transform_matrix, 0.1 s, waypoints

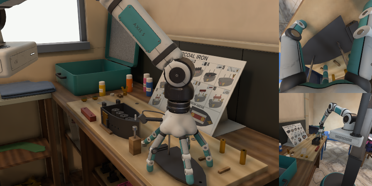R 641 -265 36, 0 0 -100, 94 33 0, 158, tips 0 -84 147, 113 -37 129, 53 72 147, -53 73 147, -113 -37 129. Base. Camera 473 -900 428, 10 95 -29, 99 -10 -1
matrix: -0.332 0.943 0.002 0.641 0.943 0.332 -0.001 -0.265 -0.002 0.001 -1.000 0.036; gripper: 0.158; thumb: 0.000 -0.084 0.147; index: 0.113 -0.037 0.129; middle: 0.053 0.072 0.147; ring: -0.053 0.073 0.147; little: -0.113 -0.037 0.129
base: 0.000 0.000 0.000

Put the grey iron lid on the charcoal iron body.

matrix: -0.348 0.937 0.000 0.636 0.937 0.348 -0.001 -0.267 -0.001 0.000 -1.000 0.032; thumb: 0.000 -0.083 0.147; index: 0.112 -0.037 0.130; middle: 0.052 0.072 0.147
